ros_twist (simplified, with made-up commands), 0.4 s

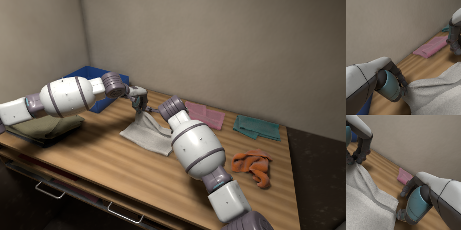R 835 -47 74, 15 0 -99, 99 -5 15, 45, tips 20 24 153, 31 89 156, 5 89 155. L 884 175 80, 19 -3 -98, -97 14 -19, 0, tips 20 -47 152, 30 -68 154, 7 -64 154. Base. Camera 118 -246 683, 77 25 -58, 36 -93 9

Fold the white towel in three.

right_twist: {linear: {x: 0.004, y: 0.013, z: -0.020}, angular: {x: 0.02, y: 0.23, z: 0.00}}
right_gripper: {position: 0.052}
right_thumb: {thumb_x: 0.000, thumb_y: 0.004, thumb_z: 0.000}
right_index: {index_x: 0.001, index_y: 0.007, index_z: 0.000}
right_middle: {middle_x: 0.000, middle_y: 0.006, middle_z: -0.001}
left_twist: {linear: {x: 0.031, y: -0.002, z: -0.030}, angular: {x: 0.02, y: 0.09, z: -0.07}}
left_gripper: {position: 0.000}
left_thumb: {thumb_x: 0.000, thumb_y: 0.000, thumb_z: 0.000}
left_index: {index_x: 0.000, index_y: 0.000, index_z: 0.000}
left_middle: {middle_x: 0.000, middle_y: 0.000, middle_z: 0.000}
cmd_vel: {linear: {x: 0.000, y: 0.000}, angular: {z: 0.000}}
